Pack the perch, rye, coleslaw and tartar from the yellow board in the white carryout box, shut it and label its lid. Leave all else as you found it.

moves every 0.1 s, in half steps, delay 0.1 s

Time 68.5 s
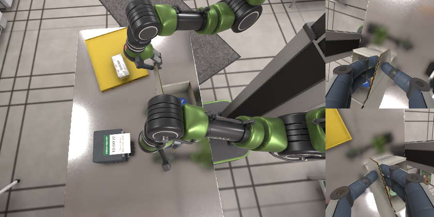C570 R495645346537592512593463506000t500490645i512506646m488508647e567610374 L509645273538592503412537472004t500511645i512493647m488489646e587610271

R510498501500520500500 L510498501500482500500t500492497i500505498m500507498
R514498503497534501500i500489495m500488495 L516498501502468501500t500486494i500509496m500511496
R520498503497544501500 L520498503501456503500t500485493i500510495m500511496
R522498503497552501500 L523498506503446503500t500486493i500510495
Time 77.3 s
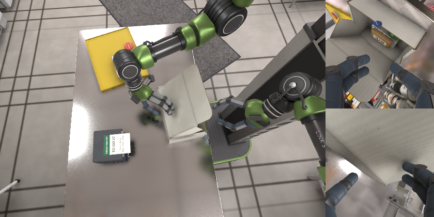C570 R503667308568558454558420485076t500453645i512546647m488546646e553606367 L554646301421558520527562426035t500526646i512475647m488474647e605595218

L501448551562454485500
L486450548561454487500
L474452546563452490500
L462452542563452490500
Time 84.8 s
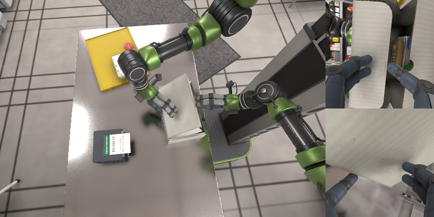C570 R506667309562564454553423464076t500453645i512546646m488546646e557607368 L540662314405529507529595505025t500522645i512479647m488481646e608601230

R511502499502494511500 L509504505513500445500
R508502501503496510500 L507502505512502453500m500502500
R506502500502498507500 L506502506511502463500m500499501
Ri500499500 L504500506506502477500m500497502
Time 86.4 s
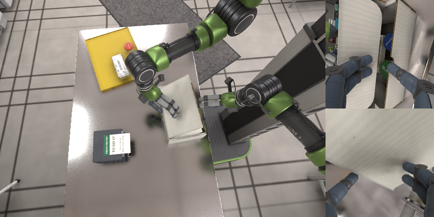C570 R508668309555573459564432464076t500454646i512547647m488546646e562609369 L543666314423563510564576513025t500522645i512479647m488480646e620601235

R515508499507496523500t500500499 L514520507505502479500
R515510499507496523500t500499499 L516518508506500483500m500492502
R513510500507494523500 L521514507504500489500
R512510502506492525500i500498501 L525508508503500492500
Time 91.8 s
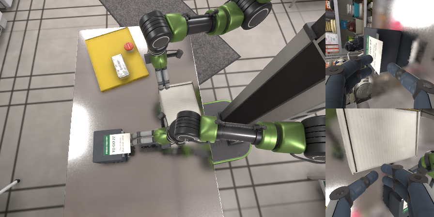C570 R504654331514587453516451414005t500489645i512511647m488511647e576611378 L478671280410542493542591503021t500520645i512482647m488481647e603610270

L468512500499500516500t500496500i500506500m500505500
L477506498499500515500t500496500i500505500m500505500
Lt500496500i500506500m500505500
L494500500t500496500i500506500m500505500
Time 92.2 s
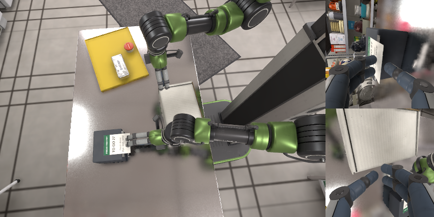C570 R504654331514587453516451414005t500489645i512511647m488511647e576611378 L473672279406535493535594503009t500515645i512489647m488488647e600611270

Lt500496500i500506500m500505500
Lt500496501i500506500m500505500
Lt500496501m500505500
Lt500495500m500505500
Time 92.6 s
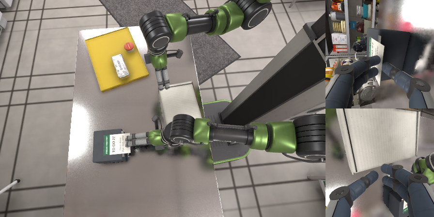C570 R504654331514587453516451414005t500489645i512511647m488511647e576611378 L472673279406534493534594503001t500511646i512493648m488493647e600611270

Li500502499m500501499
Lt500496498i500505498m500503499
Lt500493496i500508496m500506497
Lt500491495i500510496m500508497
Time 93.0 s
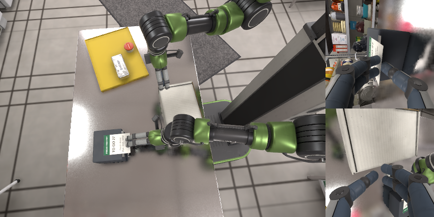C570 R504654331514587453516451414005t500489645i512511647m488511647e576611378 L472672279406534493534594503000t500509645i512494647m488494647e600611270

L502496501
L504492499m500507497
L506484500
L510474501
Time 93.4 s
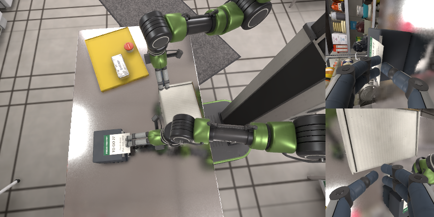C570 R504654331514587453516451414005t500489645i512511647m488511647e576611378 L472671279406534493534594503000t500509645i512495647m488494646e600611270

L515464501
L516456501
L518444502501500498500
L523432502500500494500
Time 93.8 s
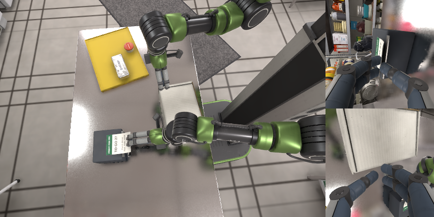C570 R504654331514587453516451414005t500489645i512511647m488511647e576611378 L474666279407535493535594503000t500508644i512495647m488494646e604610269

L530424504501500492500
L539422509499500491500
L556434521501498492500
L575452539500496494500
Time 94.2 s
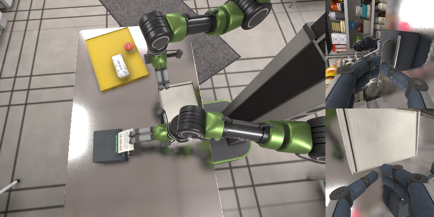C570 R504654331514587453516451414005t500489645i512511647m488511647e576611378 L481653281409540492540592503000t500508644i512495647m488494646e609610268

L593472555
L606486568501494498500
L614496575501494498500
L617500577500494500500
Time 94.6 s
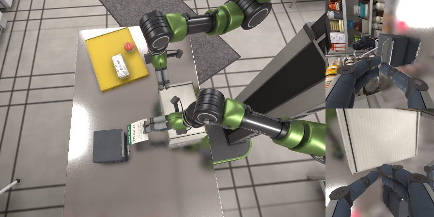C570 R504654331514587453516451414005t500489645i512511647m488511647e576611378 L497651292410542489541591505000t500508644i512495647m488494646e618608262

L619502577500494500500
L619502577500494500500
L621504580501494498500
L619502579501494498500
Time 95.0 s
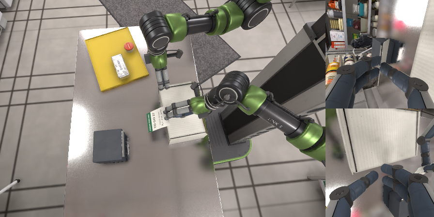C570 R504654331514587453516451414005t500489645i512511647m488511647e576611378 L516652304410542486541591506000t500508644i512495647m488494646e619606251

L611502572
L591502561500496500500t500494498i500508496m500507497
L563502543
L538502526
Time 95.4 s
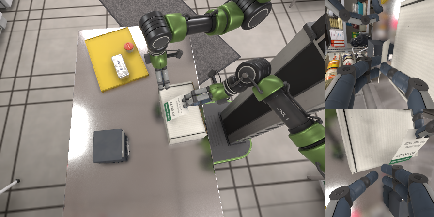C570 R504654331514587453516451414005t500489645i512511647m488511647e576611378 L528652313411542484541591507000t500508645i512495647m488495646e611606245

hold
hold
hold
hold
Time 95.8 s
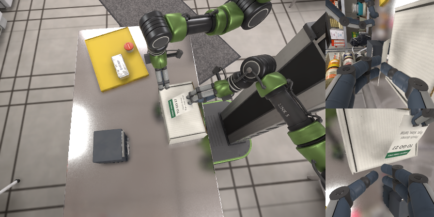C570 R504654331514587453516451414005t500489645i512511647m488511647e576611378 L530652314411542484541591507000t500508645i512496647m488495646e610606245

R507502492 L502506501
R511508481501500498500 L502516501
R517514463504498495500 L504530501
R522520448505496493500 L504540501501500498500
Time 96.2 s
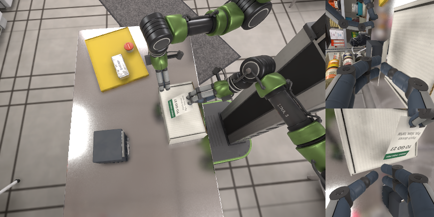C570 R505655328515587454515452414005t500489645i512511647m488511647e576611378 L530654314411542484541591507000t500508645i512496647m488495646e610606245

R525522441505496491500 L508544503502500494500
R529524436505494491500 L510540501501500490500
R529524436503494492500 L512536502502500488500
R529524436503494492500 L512532502503500486500
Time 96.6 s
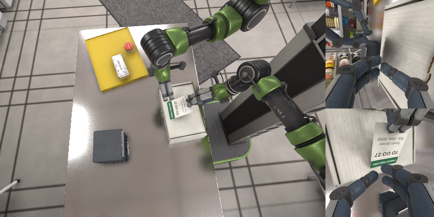C570 R509659319521588457516454413005t500489645i512511647m488511647e572610375 L531661314412546484545589508000t500508645i512496647m488495646e610606246

R527526441503496492500 L512530502503500484500
R524526449503496492500 L512528502503500484500
R521530465 L510522501503500486500
R515530482 L508514503
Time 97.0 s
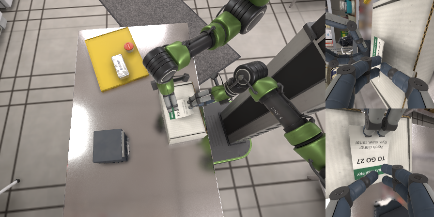C570 R513663310525588459516454412005t500489645i512511647m488511647e569610372 L533666315416553485552585509000t500508645i512496647m488495646e610607246

R511532493 L504506501500500494500
R508532501 L503502503500500494500t500495498i500506497m500505497
R508528503 L501498503501500490500t500498499i500502499m500502499
R508522503 L499496502503500486500t500501500i500499500m500499500
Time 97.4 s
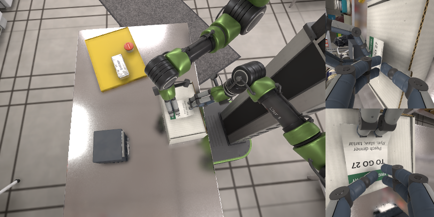C570 R514668310525587459516454413003t500491644i512511647m488511647e570610372 L533667315419556485555583510000t500508645i512495647m488494646e611607247

R506516502 L498494499503500484500t500502500i500498500m500498500
Rt500495502 L497494501504500482500t500504500i500497500m500496500
Rt500492504 L497494501504500482500t500505500i500496500m500495500
Rt500490505 L497494501504500482500t500508500i500491500m500493500
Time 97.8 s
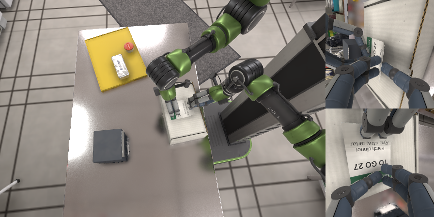C570 R515669310525588459516454413000t500495642i512511647m488511647e570610372 L533666315424564486563577511003t500512645i512492647m488491646e612607249

R503508499t500489505 L499494502503500484500t500508501
Rt500488505 L502496501502500488500t500508501
Rt500487505 L506498502
Rt500485506 Lm500499500
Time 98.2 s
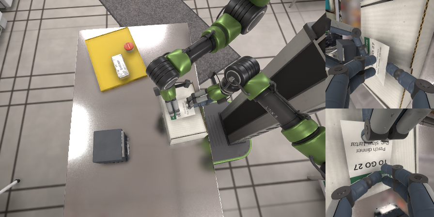C570 R515669310525587459516454413000t500494643i512511647m488511647e570610372 L533666315429569487568572512017t500520646i512485647m488486646e612607251

Rt500484506 L510498501
Rt500483506 L512498502t500501500
Rt500482506 L514498503
Rt500481507 L514500503t500500499
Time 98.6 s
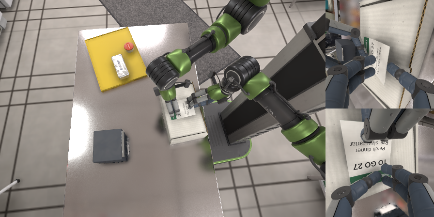C570 R515669310525587458516454413000t500494643i512511647m488511647e570610372 L534666315429569488568572512019t500521646i512485647m488486646e612607251

Rt500480507 L512500502t500496500
Rt500479507 L508502501
Rt500479506 L506500500t500496500
Rt500478506 L504500501
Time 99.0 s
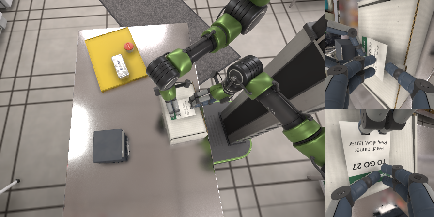C570 R515669309525587458516454413001t500492644i512511647m488511647e570610372 L536666315429569487568572512015t500517646i512485647m488486646e612607250

Rt500477506
hold
Rt500476506
Rt500475506
hold
Rt500474506
hold
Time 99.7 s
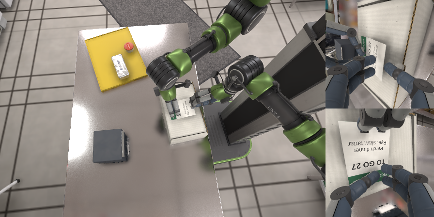C570 R515668309525587458516454413003t500491644i512511647m488511647e570610372 L536666315429569487568572512014t500516645i512485647m488486646e612607250

Rt500473506
L497500501
Rt500473506
Rt500472506
hold
L497500501
Rt500472506
Rt500471506
hold
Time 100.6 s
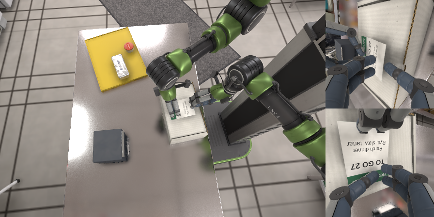C570 R515668309525587458516454413004t500490645i512511647m488511647e570610372 L536666315429569487568572512014t500516645i512485647m488486646e612607250

L504500501499500502500
R502512505t500471506 L514500503499500504500
R502506505t500470506 L530500504497500508500
R502500505 L545498505498500512500
R501498504 L558498505497500516500
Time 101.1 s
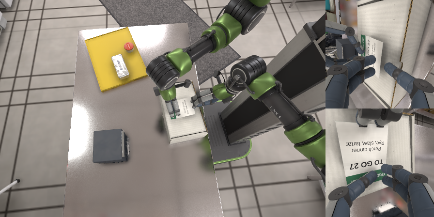C570 R514667309525587458516454413010t500483647i512511647m488511647e570610372 L541666316426566487565575511014t500516645i512485647m488486646e611607247

R499498504t500476505 L564498505498500518500
R495500502t500480504 L558508503499500516500t500499500i500501500
R490504503t500484503 L542526500t500496499i500504499m500502500
R489508502t500487502 L522546497500500506500t500497500i500504500m500503500
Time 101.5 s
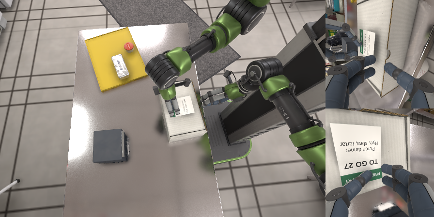C570 R514665309525588459516454413017t500477649i512511647m488511647e569610371 L548666316421560486559580511013t500515645i512486647m488486646e607605241

R491512501t500491502 L506564494t500498499i500502499m500501499
R493516502t500493501 L498568495t500495499i500504499m500504499
R496518501t500496501 L491562495t500499500i500501500m500501500
R502520501500500500500t500497501 L489550496t500497499i500503499m500503500
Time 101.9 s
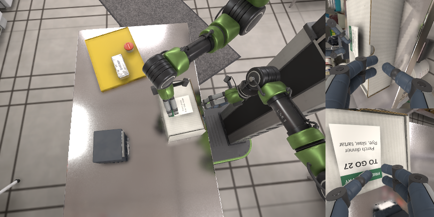C570 R512666310525588459516455412014t500480648i512511647m488511647e568610371 L549676315420559486558581511005t500511644i512489646m488489646e606606242

R510518501t500497501 L488538498t500501501i500500501m500501501
R522516503t500496501 L492526497t500499500i500501500m500501500
R532514505t500495501 Lt500501501i500499501m500500501
R540510507t500494502 Lt500498499i500502499m500502499
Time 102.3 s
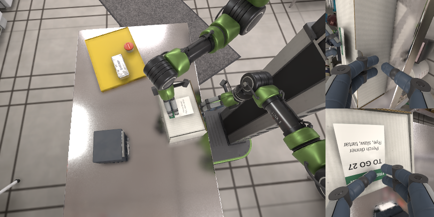C570 R515667310525588459516455412007t500487646i512511647m488511647e570610372 L547681315420559486558581511004t500511645i512490646m488490646e606606243

R544510509t500494502 Lt500501501i500500501m500499501
R545508509
R545508509 Lt500501501i500499500
R545508509t500493502 Li500499500
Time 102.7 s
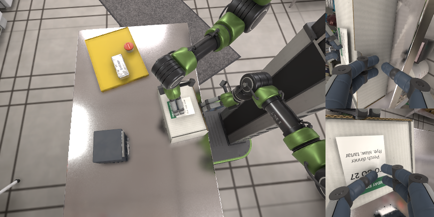C570 R520668311525588459516455412006t500488646i512511647m488511647e574610375 L547681315420559486558581511004t500512646i512490647m488491646e606606243

R545508509t500493502 Lm500497501
R547508510
R548506508
R545506509 Lm500496501
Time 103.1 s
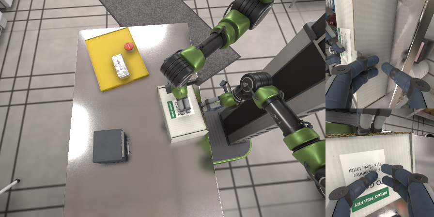C570 R526668312525588459516455412005t500488645i512511647m488511647e578611378 L547681315420559486558581511004t500512646i512490647m488491646e606606243

R545506509
R542506508
R536506506 Lm500496502
R528506505
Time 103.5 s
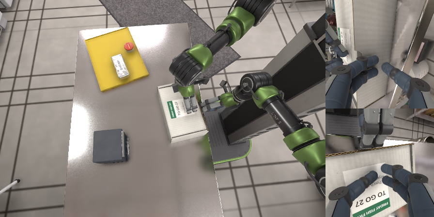C570 R532668313525588459516455412006t500488645i512511647m488511647e581611382 L547681315420559486558581511004t500512646i512490647m488491646e606606243

Rt500494503 Lm500495502
hold
hold
hold
R506492502497502503500t500489502i500504500m500504500 L506492496499500497500m500494502
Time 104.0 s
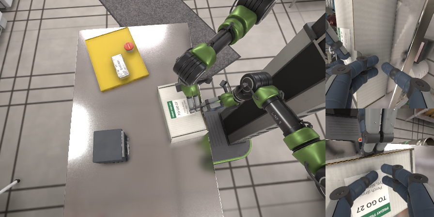C570 R534668313525588459516454412005t500489646i512511647m488511647e582610383 L547681315420559486558581511005t500512646i512490647m488491646e606606243

R504478506493506508500t500479501i500512500m500512500 L513484492499500496500t500504500i500496500m500490502
R502462524487508513500t500469500i500519500m500519500 L524470481501500492500t500512500i500488500m500480501
R498454550487510514500t500471498 L531458472502502488500t500519500i500481500m500474499
R493454580487510514500t500485498i500511500m500511500 L524446460506504487500t500516500m500473498
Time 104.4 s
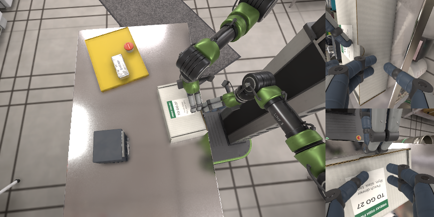C570 R534664316519587454515451414047t500462646i512526647m488526647e587610387 L550678312423562486561579511026t500522646i512480647m488476647e607605240

R488458602488510515500t500503499 L514438448508506488500i500489500m500479497
R488464614491510514500t500511500 L500432439510508489500m500494499
R486466620491510514500 L489428433510508491500m500507500
R487468623492508512500t500506500 L486426430510508491500m500511501
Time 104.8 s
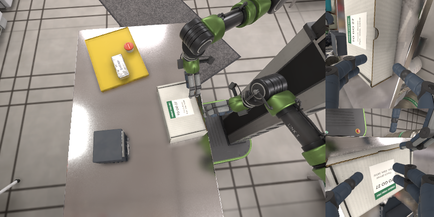C570 R531658332510585448515447417048t500466646i512530647m488531647e600607393 L551668304427568492567573512049t500531646i512470647m488460646e617599230

R488468621492508512500 L484426429511510491500m500509501
R489472604494506511500 L484426429511510491500
R492478584497506509500 L484426429511510491500
R494486553 L482426430511510491500
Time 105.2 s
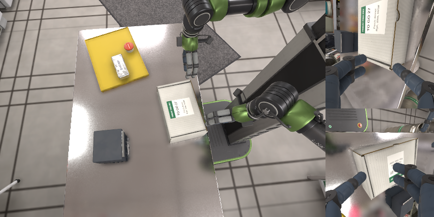C570 R529653350503583444515444419045t500468646i512531647m488531647e612604388 L549655291431572501572568513045t500531646i512470647m488469647e639593234

R497494528 L483430433511510491500m500501500
L484440444511508493500
L488454456508506496500
L493470472505504498500
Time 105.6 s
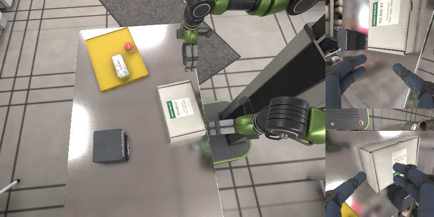C570 R529652352502583444515444418045t500468646i512531647m488531647e614604386 L547647284434575508575565514045t500531646i512470647m488469647e654591258

hold
R500500500 L498494493
hold
hold
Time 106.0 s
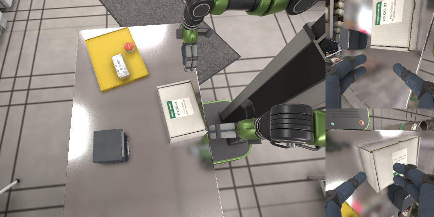C570 R528652352502583444515444418045t500468646i512531647m488531647e614603386 L546645282434575510575564514045t500531646i512470647m488469647e655591263

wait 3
R498500499
hold
hold
R498500499
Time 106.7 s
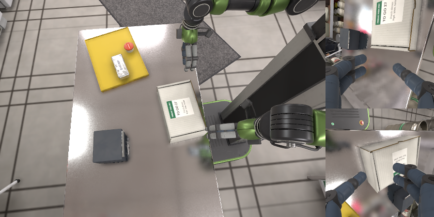C570 R528652352502583444515444418045t500468646i512531647m488531647e614604386 L546645282434575510575564514045t500531646i512470647m488469647e655591263

hold
hold
hold
hold
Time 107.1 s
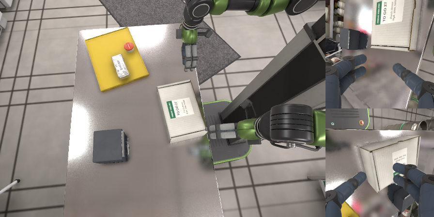C570 R528652352502583444515444418045t500468646i512531647m488531647e614604386 L546645282434575510575564514045t500531646i512470647m488469647e655591263

hold
hold
hold
hold
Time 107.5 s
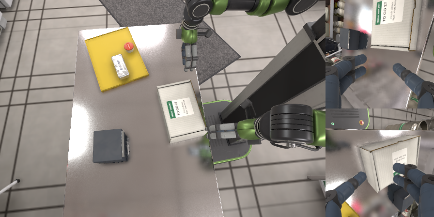C570 R528652352502583444515444418045t500468646i512531647m488531647e614604386 L546645282434575510575564514045t500531646i512470647m488469647e655591263

done
